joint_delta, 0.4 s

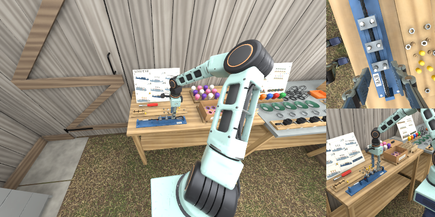R joints 36 47 46 104 -44 48 123, 525 -10 100, 1 1 -100, 100 -2 1, 43. Torso joints 439. Base. Camera 0 126 726, 68 -8 -73, -12 -99 0

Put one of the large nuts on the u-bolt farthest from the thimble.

R489518532434506565414476
